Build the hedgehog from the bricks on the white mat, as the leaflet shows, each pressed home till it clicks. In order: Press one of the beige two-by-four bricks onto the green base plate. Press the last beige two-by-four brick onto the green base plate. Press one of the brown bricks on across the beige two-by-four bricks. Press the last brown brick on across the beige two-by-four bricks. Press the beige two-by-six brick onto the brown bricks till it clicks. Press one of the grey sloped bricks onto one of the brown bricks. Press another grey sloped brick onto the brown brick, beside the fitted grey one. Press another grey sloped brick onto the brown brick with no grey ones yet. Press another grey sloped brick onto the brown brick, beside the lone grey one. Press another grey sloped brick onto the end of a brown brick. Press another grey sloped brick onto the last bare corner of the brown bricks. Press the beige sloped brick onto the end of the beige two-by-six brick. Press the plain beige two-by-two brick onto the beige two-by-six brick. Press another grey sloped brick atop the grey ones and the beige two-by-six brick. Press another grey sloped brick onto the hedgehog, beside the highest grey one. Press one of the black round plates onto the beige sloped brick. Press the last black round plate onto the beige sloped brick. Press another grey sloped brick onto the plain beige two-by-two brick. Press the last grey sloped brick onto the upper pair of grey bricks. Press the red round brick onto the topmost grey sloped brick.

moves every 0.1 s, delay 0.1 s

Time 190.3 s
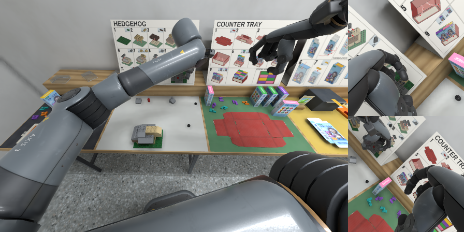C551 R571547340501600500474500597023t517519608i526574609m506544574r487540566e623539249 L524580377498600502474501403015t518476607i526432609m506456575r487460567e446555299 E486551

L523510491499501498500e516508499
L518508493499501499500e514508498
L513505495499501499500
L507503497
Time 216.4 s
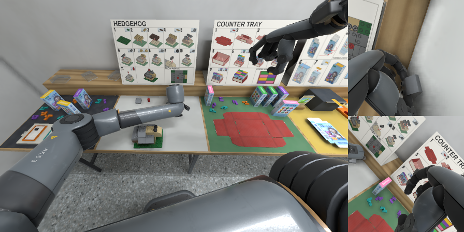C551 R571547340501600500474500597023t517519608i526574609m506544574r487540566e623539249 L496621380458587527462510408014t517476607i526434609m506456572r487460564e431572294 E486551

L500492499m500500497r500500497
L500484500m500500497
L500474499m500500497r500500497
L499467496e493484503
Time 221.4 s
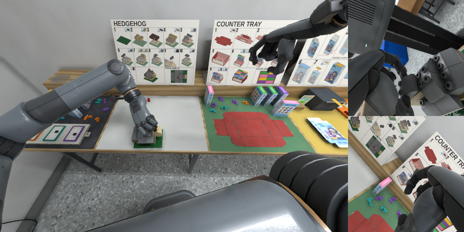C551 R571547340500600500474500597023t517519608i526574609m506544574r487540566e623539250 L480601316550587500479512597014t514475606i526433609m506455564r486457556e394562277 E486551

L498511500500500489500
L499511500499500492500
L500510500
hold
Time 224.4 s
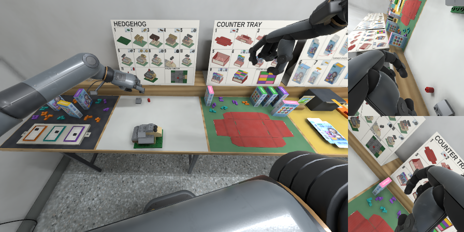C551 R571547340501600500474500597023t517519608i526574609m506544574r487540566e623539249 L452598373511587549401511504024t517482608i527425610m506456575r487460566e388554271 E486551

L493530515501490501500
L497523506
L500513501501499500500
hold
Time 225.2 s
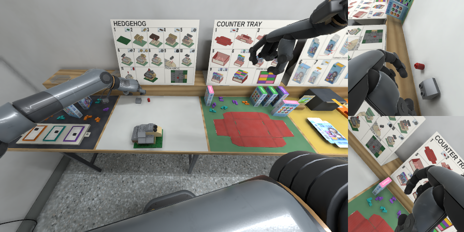C551 R571547340500600500474500597023t517519608i526574609m506544574r487540566e623539249 L448610380501587550402510485024t517482608i527425610m506456575r487460566e391557273 E486551

L501524502
L500518501
L500511500
L501507499
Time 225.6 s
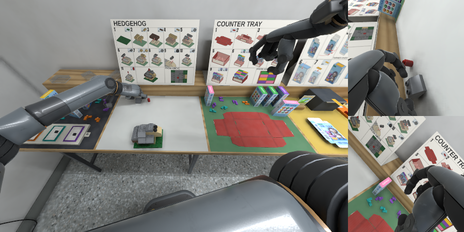C551 R571547340501600500474500597023t517519608i526574609m506544574r487540566e623539249 L448619381501587550401509486024t517482608i527425610m506456575r487460566e393562274 E486551

L500504500
hold
L500500500
hold
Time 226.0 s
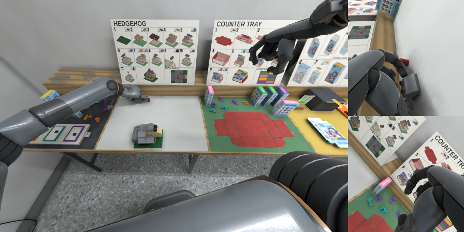C551 R571547340501600500474500597023t517519608i526574609m506544574r487540566e623539249 L448621381501587550401509486024t517482608i527425610m506456575r487460566e393563275 E486551

hold
hold
Lt500495500i499506499
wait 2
Li499505500
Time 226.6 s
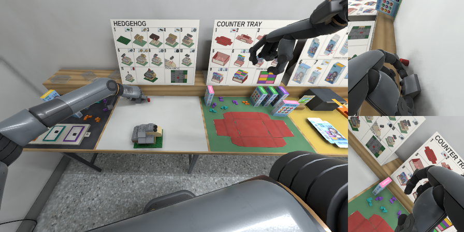C551 R571547340501600500474500597023t517519608i526574609m506544574r487540566e623539249 L448621381501587550401509486017t517477608i526430609m506456575r487460566e393563275 E486551

Li499505500
Lt500501500i500500501
Lt501496499i500504498m500500499r500500499
Lt501489497i499510495m500500497r500500497
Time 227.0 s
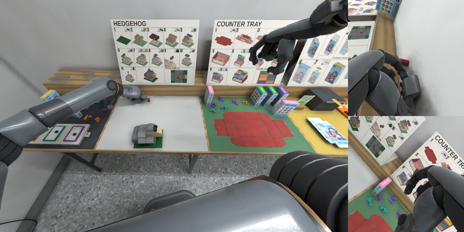C551 R571547340501600500474500597023t517519608i526574609m506544574r487540566e623539249 L448621381501586550401509486016t517478608i526433609m506456574r487460566e393563275 E486551

Lt502484494i499515492
Lt502486495i499513493m500500497r500500497
L500496500t503483494i499516492m500500497r500500497
L500488500m500500497r500500497
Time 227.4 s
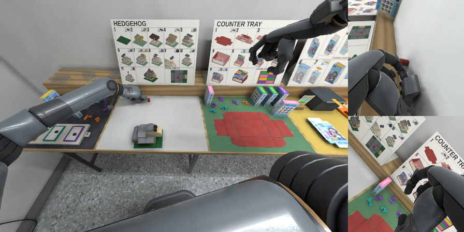C551 R571547340501600500474500597023t517519608i526574609m506544574r487540566e623539249 L448621381501587550401509486014t517475607i526433609m506456571r487460562e393563274 E486551

L500479499m500500497r500500497e497487501
L501471498m500500497r500500497e495484498
L503464492500502500500e493483496
L506458483499506500500m500500497r500499498e490482491
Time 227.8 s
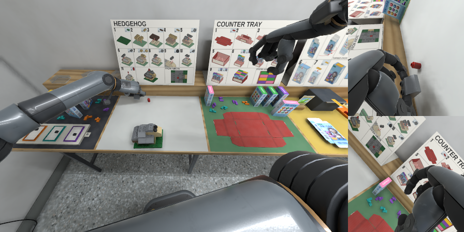C551 R571547340501600500474500597023t517519608i526574609m506544574r487540566e623539249 L449609380502587550401509487014t517475607i526433609m506456567r487460559e390557273 E486551

L509459470500514500500e487485486
L513469456500525500500e489492487
L515479448499533499500m500499498r500499499e492499489
L516486446499538499500e496502494
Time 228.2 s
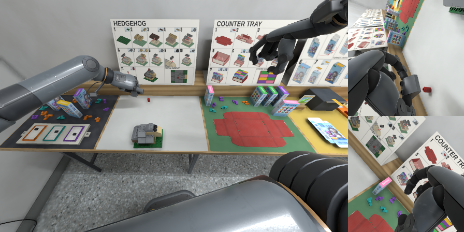C551 R571547340500600500474500597023t517519608i526574609m506544574r487540566e623539249 L454595362518586547402509520014t517475607i526433609m506456565r487459558e385553267 E486551

L517493446499540500500
L517497447498540500500r500499499
L517499448498541500500
L517500449498541500500e509504512
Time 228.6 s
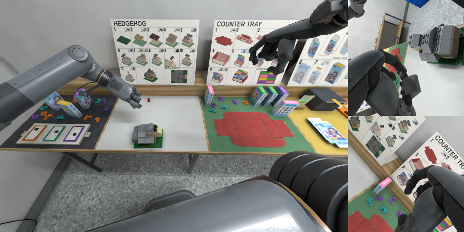C551 R571547340501600500474500597023t517519608i526574609m506544574r487540566e623539249 L462592338541587529430509571014t517475607i526433609m506455563r486458556e386555267 E486551

L517502453498538500500e510503513
L515504458499534500500e509505511
L512505466499527500500e508506509
L509507475499518500500e505503506
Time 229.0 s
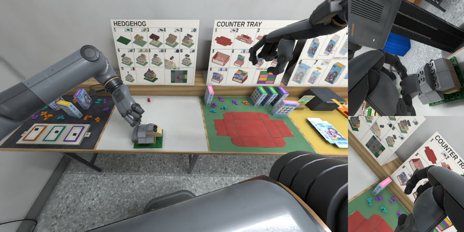C551 R571547340500600500474500597023t517519608i526574609m506544574r487540566e623539249 L468593321549587508469509595014t517475607i526433609m506455563r486457556e388556271 E486551

L506507485499510500500
hold
hold
hold
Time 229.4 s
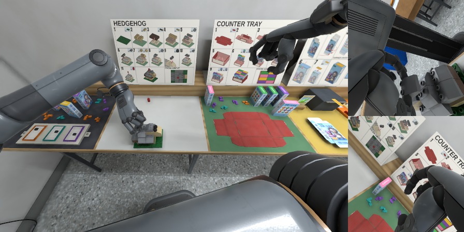C551 R571547340501600500474500597023t517519608i526574609m506544574r487540566e623539249 L470595316550587501481510598014t517475607i526433609m506455563r486457556e390557272 E486551

L502507499499500499500
L504512498498500498500
L504510499
L502506500
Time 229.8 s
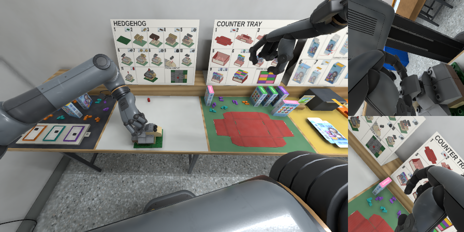C551 R571547340501600500474500597023t517519608i526574609m506544574r487540566e623539249 L471598315551586499481512597014t517475607i526433609m506455563r486457556e390559273 E486551

L501504500
L501503500
L500503500
hold
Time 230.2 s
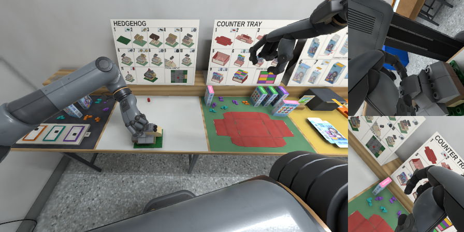C551 R571547340501600500474500597023t517519608i526574609m506544574r487540566e623539249 L472600315551586499481512597014t516475607i526433609m506455563r486457556e391560273 E486551

hold
L500505500i499518491
L500508500
L499509499
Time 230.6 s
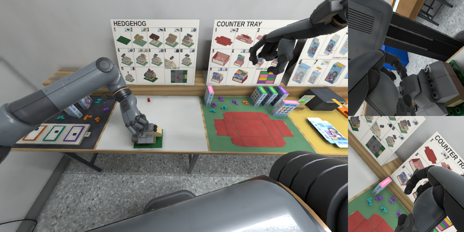C551 R571547340500600500474500597023t517519608i526574609m506544574r487540566e623539249 L472600315551586499481512597014t516475607i526433609m506455563r486457556e391560273 E486551

L499510499
L500510500
hold
hold
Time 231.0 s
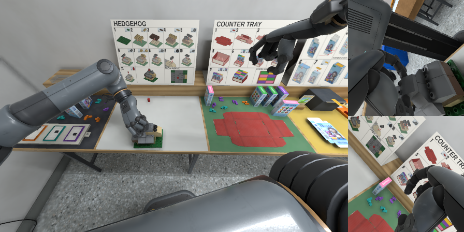C551 R571547340500600500474500597023t517519608i526574609m506544574r487540566e623539250 L472601316551586500481512598014t514474606i526433609m506455563r486457556e391561273 E486551

L500504500t504488497i499514494
L500501500t501496499i499505498
Lt500501500i500499500
L501501499t500502500
L501500499t500503501i500498500
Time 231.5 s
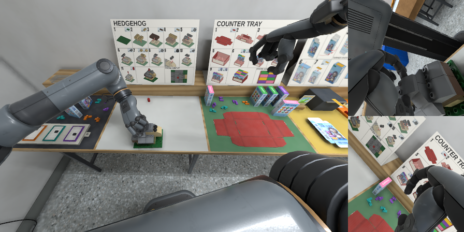C551 R571547340501600500474500597023t517519608i526574609m506544574r487540566e623539249 L472601315551586499481512597015t514475606i526432609m506455563r486457556e391561273 E486551

Lt500503501i500498500
L500499500t500504500i500496500
L500497500
L500489500t501501500m500501504r500501503
L500481502500499500500t502500500i500499500m500501507r500502506
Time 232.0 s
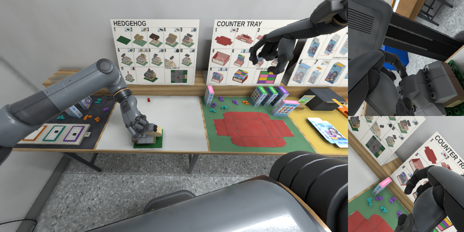C551 R571547340501600500474500597023t517519608i526574609m506544574r487540566e623539249 L472600315551586499481512597022t514480607i526428609m506455563r486457556e391560273 E486551

L499479511500497500500m500502507r500503507e502490504
L497482523500494500500t502501501m500500506r500501506e506488509
L496487537500487501500m500500505r500500505
L495493548499479502500
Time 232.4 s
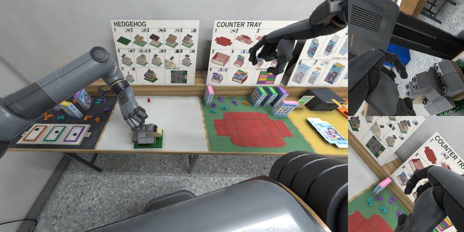C551 R571547340501600500474500597023t517519608i526574609m506544574r487540566e623539249 L471592323551586503474512596021t516480607i526427609m506457572r487460564e393556276 E486551

L494498556499472502500
L494501560500468503500e510494511
L494504562499467503500e512493512
L494508562499466503500e514497513
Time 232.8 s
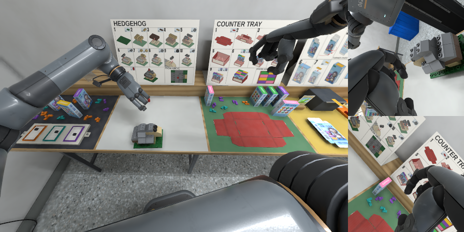C551 R571547340501600500474500597023t517519608i526574609m506544574r487540566e623539249 L468591348542588521437512576022t517481608i526427609m506457574r487460566e398554281 E486551

L495516561499466502500e515502512
L495522557499468502500e516504511
L496530545499475502500e516506510
L497535532500482501500
